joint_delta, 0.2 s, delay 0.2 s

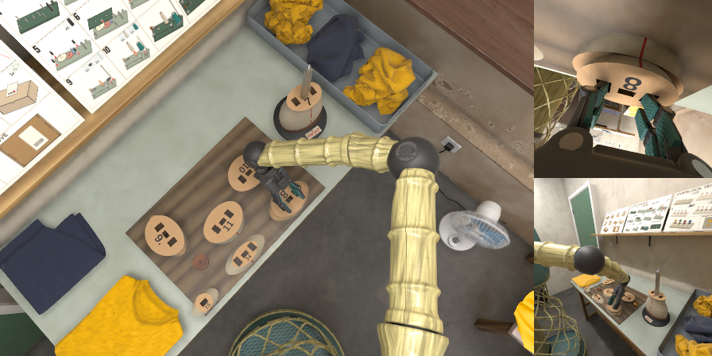R joints 83 38 59 89 105 92 26, 610 -283 65, -62 -25 -75, 36 -93 1, 55. Torso joints 823. Base. Camera 375 -90 1452, 24 -11 -97, -43 -90 -1

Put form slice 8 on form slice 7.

R500499500499500500500460 B500500500
